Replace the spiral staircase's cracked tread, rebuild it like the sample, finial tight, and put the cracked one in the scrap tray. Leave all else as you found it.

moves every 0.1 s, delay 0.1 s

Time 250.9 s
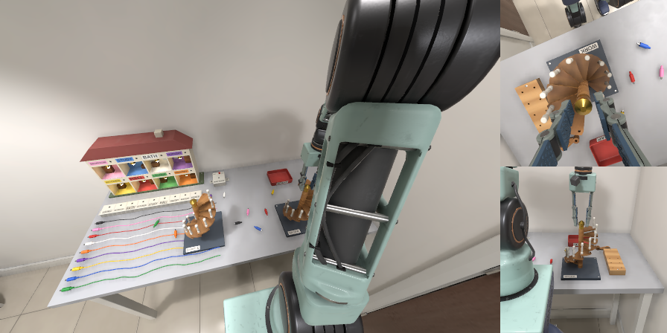C542 R554622361499600500402499483033e528505292

R500500500500445500500
R500500500500445500500
R500500500500445500500
R500500500500444500500
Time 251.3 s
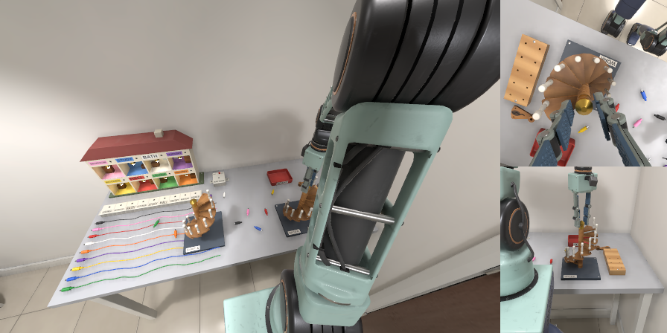C542 R554622361500600500444500417033e530505291

R500499500500445500500
R500499499500446500500
R500500499500445500500
R500500500500444500500
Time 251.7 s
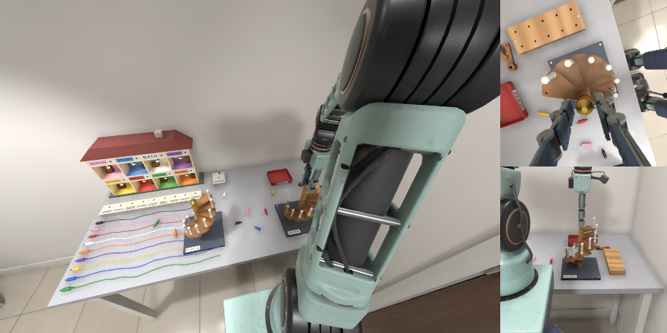C542 R554622361500600500523500403033e531504290

R500500501499445500500
R500500500499445500500
R500500500499445500500
R500500500500445500500
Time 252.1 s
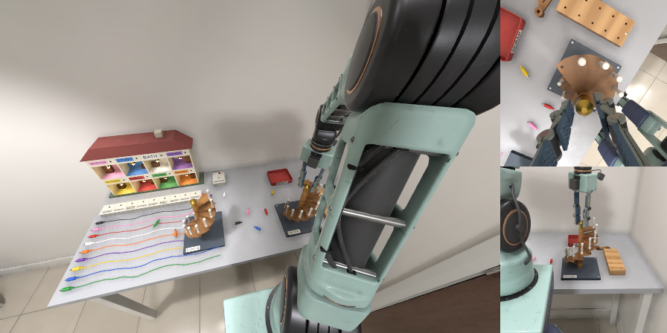C542 R554622361500600500588500452033e533504290

R500500500500445500500
R500500500500445500500
R500500500500445500500
R500500500499445500500
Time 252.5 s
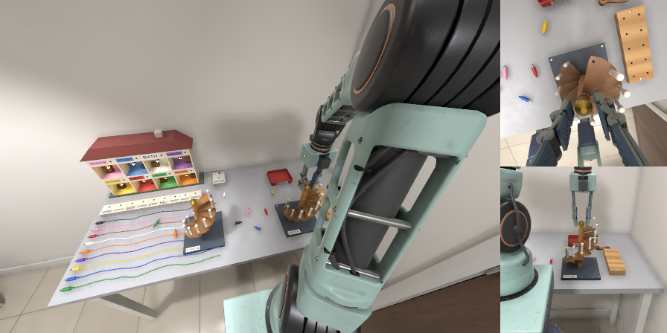C542 R554622361500600500595500532033e534504289

R500500500499445500500
R500500500500445500500
R500500500500444500500e507500497
R500500500500445500500
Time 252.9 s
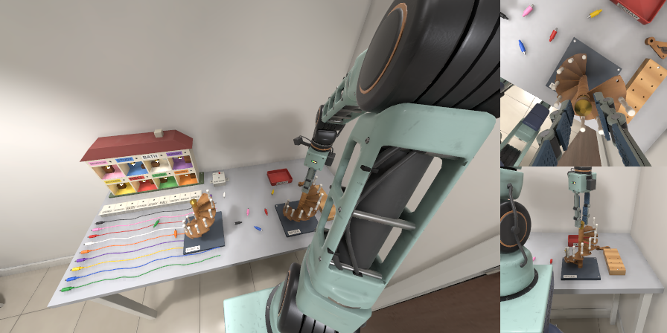C542 R554622361500600500540500591033e536504289

R501500500500446500500
R500500500500445500500
R500499500500447500500
R500500500499456500500
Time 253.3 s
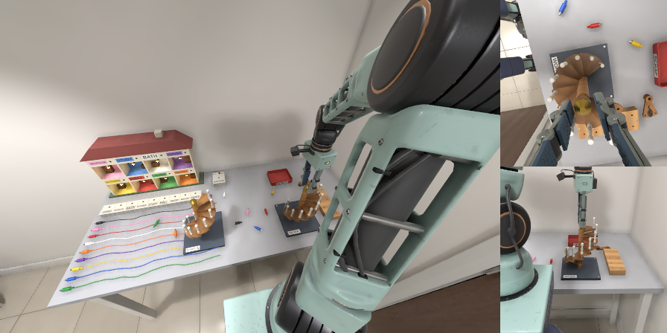C542 R554622361500600500460500592033e539504288

R500500500500469500500
R500500500500483500500
R500500500500494500500
hold
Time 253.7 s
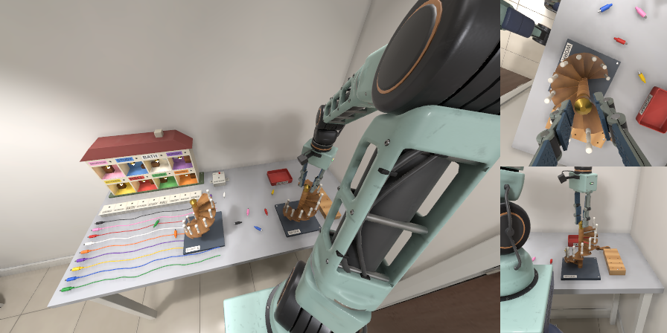C542 R554621361500600500422500562033e540505288

R500500500500500500466
hold
hold
hold
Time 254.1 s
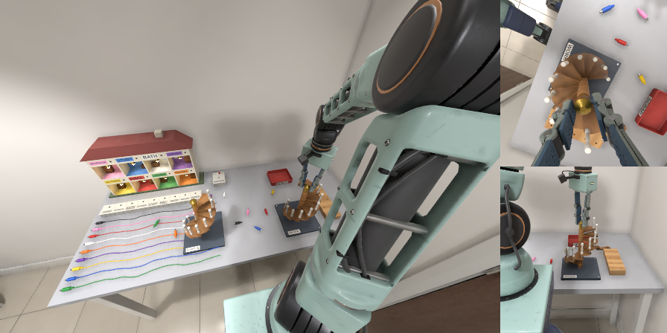C542 R554621361500600500421500561024e540505288

hold
hold
R500500500500504500500
R500500500500522500500
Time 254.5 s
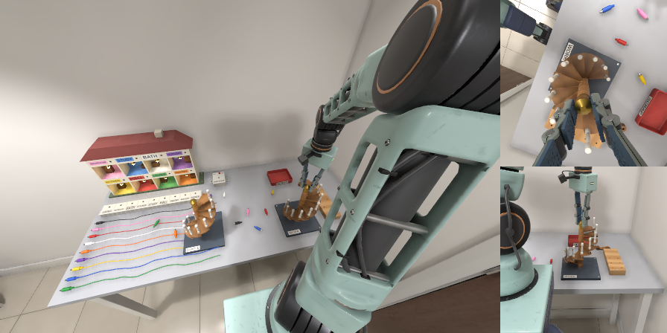C542 R554621361500600500421500561024e540505288

R500500500500542500500
R500500500500551500500
R499500500500552500500
R499500500501553500500
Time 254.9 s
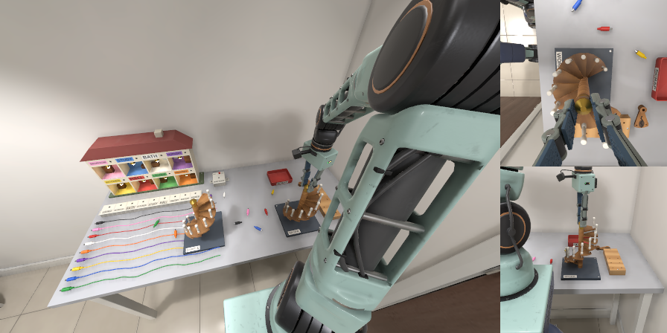C542 R554621361500600500462500592023e538505288

R499500501501552500500
R499500501500552500500
R499500501501552500500
R499500501501552500500
